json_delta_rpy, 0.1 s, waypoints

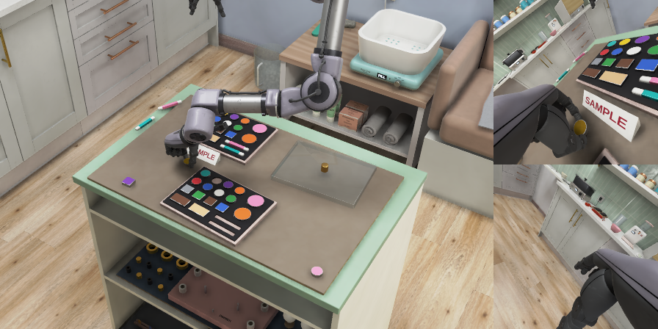R 544 -327 104, 0 0 -100, 100 0 0, 96, tips 15 -12 123, 26 105 124, 5 106 125, -16 106 122, -40 102 103. L 401 409 25, 0 0 -100, -77 64 0, 13, tips 15 -26 124, 22 -64 125, 5 -43 72, -11 -40 64, -27 -37 58. Base. Camera -82 1749 1222, 17 -74 -65, -97 -23 0

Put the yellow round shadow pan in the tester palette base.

{"right": {"position": {"x": 0.1, "y": -0.1, "z": 0.6}}, "left": {"position": {"x": -3.3, "y": 2.5, "z": 19.3}, "rotation": {"roll": 0.1, "pitch": 0.0, "yaw": 0.0}, "grip": 0.00, "thumb": {"thumb_x": 1.3, "thumb_y": -8.0, "thumb_z": -1.7}, "index": {"index_x": -0.9, "index_y": 6.7, "index_z": -1.8}, "middle": {"middle_x": 0.0, "middle_y": 0.0, "middle_z": -4.0}, "ring": {"ring_x": 0.0, "ring_y": 0.0, "ring_z": -4.4}, "little": {"little_x": 0.0, "little_y": 0.0, "little_z": -3.6}}, "base": {"forward": 0.0, "left": 0.1, "turn_left": 0.0}}
